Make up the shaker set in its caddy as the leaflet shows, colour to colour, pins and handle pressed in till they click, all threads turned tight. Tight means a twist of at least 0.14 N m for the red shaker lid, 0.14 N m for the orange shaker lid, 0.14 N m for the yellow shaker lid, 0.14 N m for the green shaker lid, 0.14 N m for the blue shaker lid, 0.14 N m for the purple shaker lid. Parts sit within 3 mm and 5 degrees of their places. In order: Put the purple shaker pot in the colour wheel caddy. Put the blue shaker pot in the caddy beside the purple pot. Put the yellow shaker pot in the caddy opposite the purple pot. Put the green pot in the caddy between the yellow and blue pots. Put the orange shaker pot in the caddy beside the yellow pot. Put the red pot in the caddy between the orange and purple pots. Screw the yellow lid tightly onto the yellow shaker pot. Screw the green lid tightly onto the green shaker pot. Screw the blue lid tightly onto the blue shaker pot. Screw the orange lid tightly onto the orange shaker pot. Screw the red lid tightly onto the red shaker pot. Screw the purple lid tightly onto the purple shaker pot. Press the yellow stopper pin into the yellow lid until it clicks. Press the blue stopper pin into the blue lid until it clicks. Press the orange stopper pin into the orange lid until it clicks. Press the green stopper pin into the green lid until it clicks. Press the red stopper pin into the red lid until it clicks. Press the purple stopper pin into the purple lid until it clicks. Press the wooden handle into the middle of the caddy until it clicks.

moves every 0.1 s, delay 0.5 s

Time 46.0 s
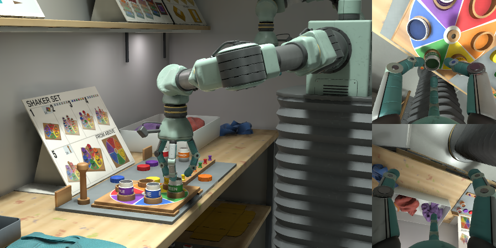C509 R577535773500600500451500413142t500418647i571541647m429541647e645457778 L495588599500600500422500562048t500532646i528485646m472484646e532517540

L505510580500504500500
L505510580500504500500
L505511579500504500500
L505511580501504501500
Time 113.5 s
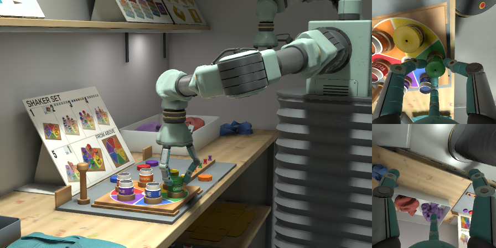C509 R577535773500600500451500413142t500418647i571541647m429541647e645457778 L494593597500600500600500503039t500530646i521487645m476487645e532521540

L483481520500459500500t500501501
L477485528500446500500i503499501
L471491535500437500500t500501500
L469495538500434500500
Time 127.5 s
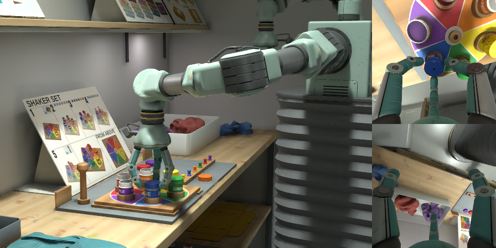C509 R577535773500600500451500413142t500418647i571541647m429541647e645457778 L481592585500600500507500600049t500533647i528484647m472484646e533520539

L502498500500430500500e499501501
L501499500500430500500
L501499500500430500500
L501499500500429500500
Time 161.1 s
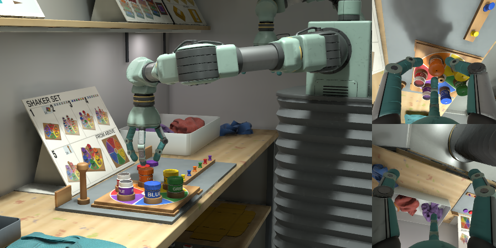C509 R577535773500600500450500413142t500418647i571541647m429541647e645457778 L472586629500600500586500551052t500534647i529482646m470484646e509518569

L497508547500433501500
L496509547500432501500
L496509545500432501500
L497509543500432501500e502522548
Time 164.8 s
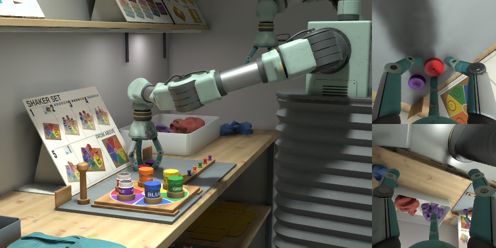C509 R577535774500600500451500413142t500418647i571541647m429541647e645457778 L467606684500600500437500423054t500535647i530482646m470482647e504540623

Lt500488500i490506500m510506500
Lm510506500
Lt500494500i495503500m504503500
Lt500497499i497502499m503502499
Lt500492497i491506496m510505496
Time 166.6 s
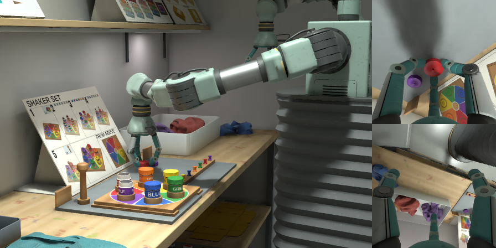C509 R577535774500600500451500413142t500418647i571541647m429541647e645457778 L466601676500600500445500416036t500524646i523486646m477487646e502538615

L494484430500460499500
L494485430500460499500
L495488436500460499500
L495491443500460500500
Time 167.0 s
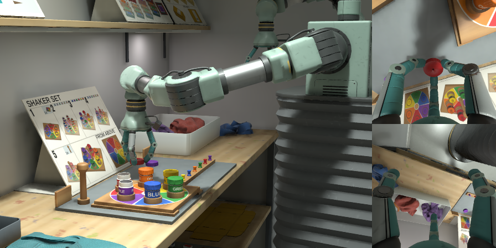C509 R577535773500600500451500413142t500418647i571541647m429541647e645457778 L464594653500600500486500401036t500524646i523486646m477487646e503536594

L496496455499461500500m517508493
L497499465499463500500
L499502479499471500500
L500504488500479500500
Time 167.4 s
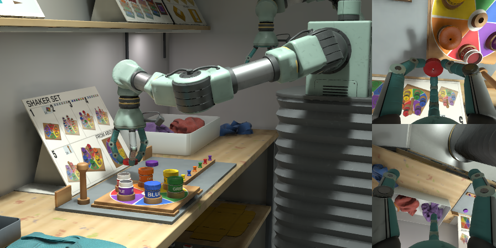C509 R577535773500600500451500413142t500418647i571541647m429541647e645457778 L462589632500600500527500404036t500524646i523486646m477487646e508534576

L501502496500489500500
hold
hold
hold
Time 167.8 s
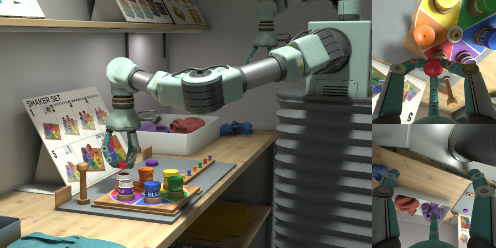C509 R577535773500600500450500413142t500418647i571541647m429541647e645457778 L460587612500600500572500431036t500524646i523486646m478486646e513533566

hold
hold
L501499501
hold
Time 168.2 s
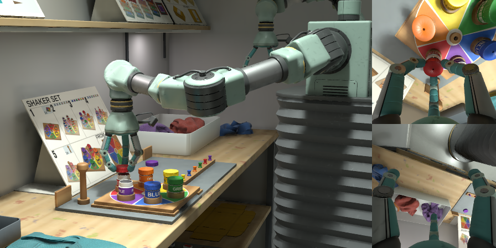C509 R577535773500600500451500413142t500418647i571541647m429541647e645457778 L459588609501600500584499446036t500524646i523486646m478486646e514534565

L501499501
hold
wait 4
L502499500
L503502500
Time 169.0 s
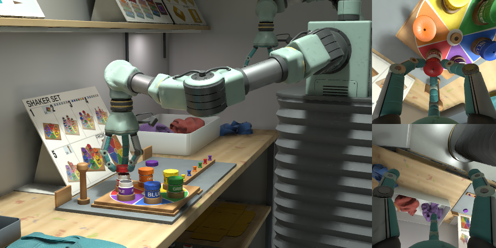C509 R577535773500600500451500413142t500418647i571541647m429541647e645457778 L459588610501600500584499446036t500524646i523486646m478486646e514534565

L504504500
L503505500
L502504500
L502504500
L501504500500500501500
L501504500
L501505500
L501498500
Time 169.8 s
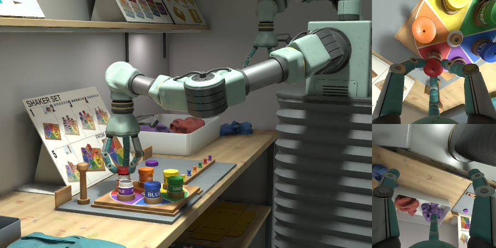C509 R577535773500600500451500413142t500418647i571541647m429541647e645457778 L460589610501600500584499445036t500524646i523486646m478486646e514535565

hold
L501498499
hold
hold
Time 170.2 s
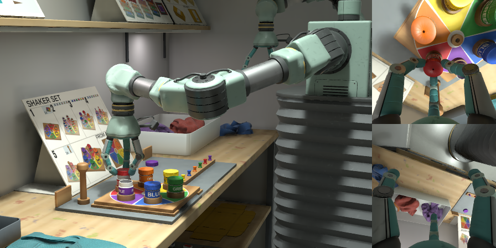C509 R577535773500600500451500413142t500418647i571541647m429541647e645457778 L460591610500600500584500446036t500524646i523486646m478486646e514536565

hold
hold
L501500500
L501501500t500488495m515509493
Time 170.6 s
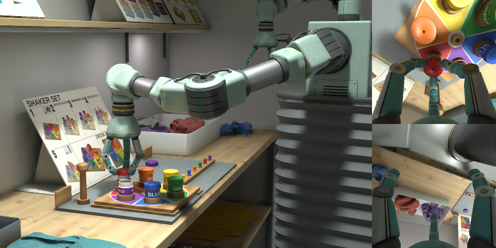C509 R577535773500600500451500413142t500418647i571541647m429541647e645457778 L460591610500600500584500446036t500524646i524486646m478486646e514536565

hold
hold
L501501500
hold
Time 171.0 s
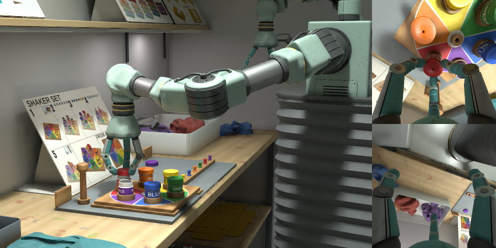C509 R577535773500600500451500413142t500418647i571541647m429541647e645457778 L460591610500600500584500445036t500524646i524486646m478486646e514536564

L502500500
L502499499
hold
L501498499
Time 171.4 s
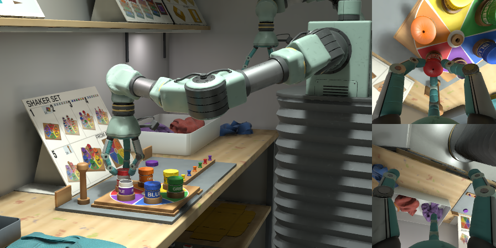C509 R577535773500600500451500413142t500418647i571541647m429541647e645457778 L460591610500600500584500445036t500524646i524486646m478487646e514536564

hold
L501500499
hold
L501501499
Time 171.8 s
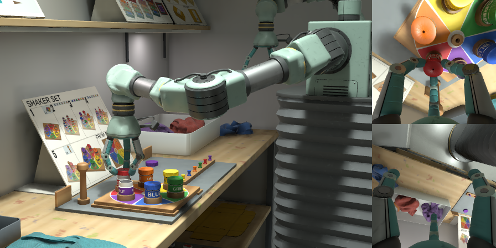C509 R577535773500600500451500413142t500418647i571541647m429541647e645457778 L460591610499600500584500445036t500524646i524486646m478487646e514536564

hold
hold
L502501500
L501500500
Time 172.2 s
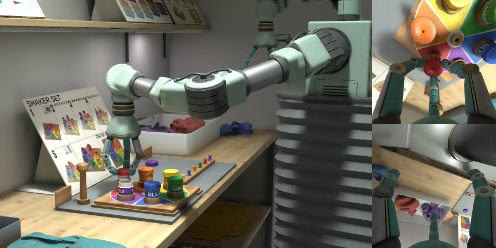C509 R577535773500600500451500413142t500418647i571541647m429541647e645457778 L460591610500600500584500445036t500524646i524486646m478487646e514536564

L500499501
hold
L500499501
L501498502i482510492m514508494
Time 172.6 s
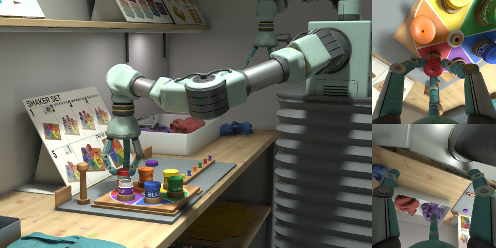C509 R577535773500600500451500413142t500418647i571541647m429541647e645457778 L460591609500600500584500445036t500524646i524486646m478487646e515536564

L502499501
L502500501
L501501500
hold
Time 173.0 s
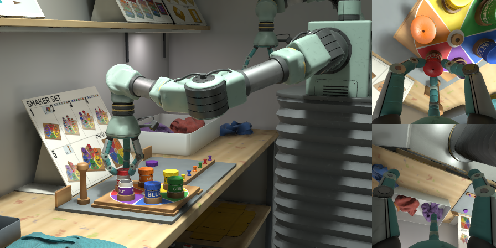C509 R577535773500600500451500413142t500418647i571541647m429541647e645457778 L460591610500600500584500446036t500524646i524486646m478487646e514536565

L501501501
hold
L501500500
L502499501
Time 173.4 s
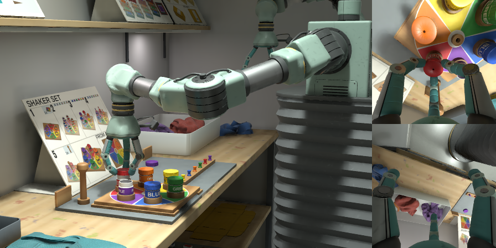C509 R577535773500600500451500413142t500418647i571541647m429541647e645457778 L460591610500600500584500445036t500524646i523486646m478487646e514536565

hold
L502500500
L502501500
L502502500
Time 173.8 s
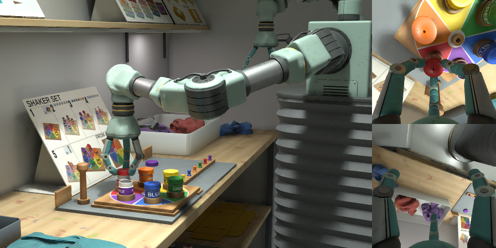C509 R577535773500600500451500413142t500418647i571541647m429541647e645457778 L460591610500600500584500446036t500525646i523486646m477487646e514536565

hold
L503501500
L503500499
L502500499
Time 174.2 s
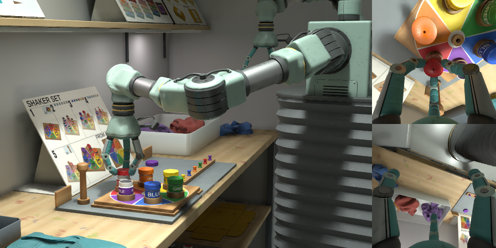C509 R577535773500600500451500413142t500418647i571541647m429541647e645457778 L460591610500600500584500445036t500525646i523486646m477487646e514536565

L502501499
hold
L502502500
L502502499
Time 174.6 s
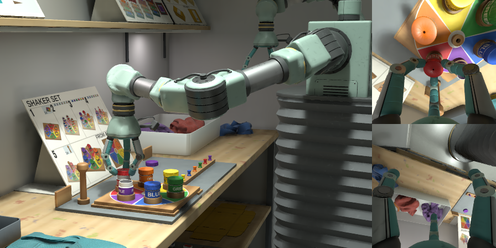C509 R577535773500600500451500413142t500418647i571541647m429541647e645457778 L460591610499600500584500445036t500525646i523486646m477487646e514536565

L502501498
hold
Lt501488495i484511491m515507494
hold
L502502500
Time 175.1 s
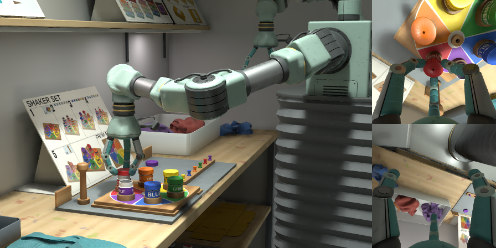C509 R577535773500600500450500413142t500418647i571541647m429541647e645457778 L460591610499600500584500445036t500524646i523486646m477487646e514536564

hold
L502502499
L501500498
hold
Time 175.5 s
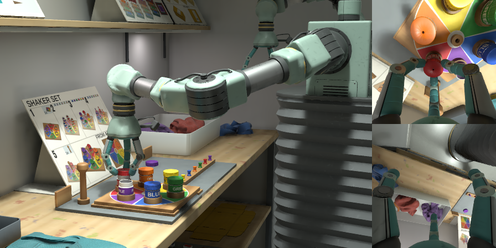C509 R577535773500600500451500413142t500418647i571541647m429541647e645457778 L460591610499600500584500445036t500524646i523486646m477487646e515536564

L501501499
hold
L501503499
hold
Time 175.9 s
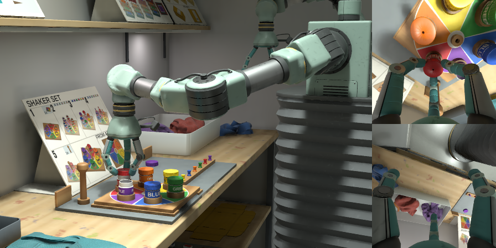C509 R577535773500600500451500413142t500418647i571541647m429541647e645457778 L460591610499600500584500445036t500524646i524486646m478486646e515536564

L501502499
L500501499
hold
hold
